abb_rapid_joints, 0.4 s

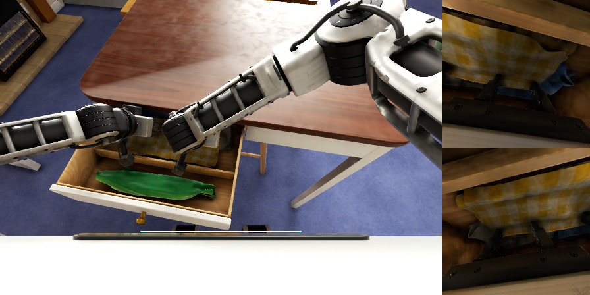R joints 81 -7 -124 90 49 -74 -54, 408 51 699, 52 -9 -85, 17 98 0, 60. L joints 42 57 -78 114 -157 55 62, 442 214 699, 55 -10 -83, 18 98 0, 60. Torso joints 337. Base. Head 0 62. Camera 104 0 1191, 47 0 -88, 0 -100 0
T_ROB_R: MoveAbsJ [81.0,-7.3,-124.0,90.3,49.1,-74.0,-53.9], vmax, fine, tool0;
T_ROB_R: g_MoveTo 59.6;
T_ROB_L: MoveAbsJ [42.1,57.0,-78.2,113.7,-156.6,54.9,62.5], vmax, fine, tool0;
T_ROB_L: g_MoveTo 59.7;
Set_torso [336.9];
Set_base [0.0,0.0,0.0];
Set_head [0.0,62.0];

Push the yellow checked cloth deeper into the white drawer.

T_ROB_R: MoveAbsJ [79.9,-7.3,-124.2,89.9,45.7,-75.7,-52.9], vmax, fine, tool0;
T_ROB_L: MoveAbsJ [41.1,56.8,-77.8,113.3,-159.7,53.6,63.9], vmax, fine, tool0;
Set_torso [335.8];
Set_base [-0.1,0.0,0.0];
Set_head [0.0,61.9];
